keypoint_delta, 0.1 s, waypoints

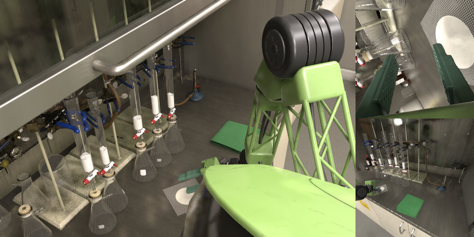R -20 869 822, -90 42 12, 42 91 -6, 49. Base. Camera 1823, -3 59 81, 100 4 0

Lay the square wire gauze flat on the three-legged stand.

R498506501501501499501501499 B500500500
